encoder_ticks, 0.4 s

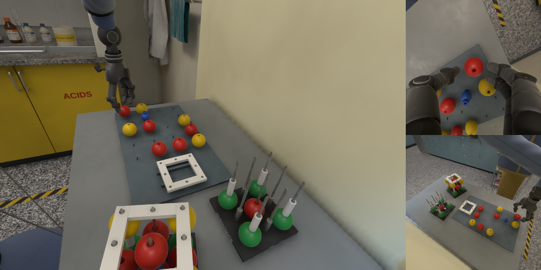R joints 105 -3 -108 102 -69 10 135, 599 232 74, 1 0 -100, 51 86 0, 57, tips 0 -41 177, 15 39 178, -15 39 178. Torso joints 689. Base. Camera 628 -567 471, 34 74 -59, 93 -35 9
3241,2017,823,3213,1262,2162,3587,57,0,-41,177,15,39,178,-15,39,178,689,0,0,2048

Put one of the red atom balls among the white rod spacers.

3224,2011,803,3207,1278,2144,3585,57,0,-41,177,15,40,178,-15,39,178,688,0,0,2048
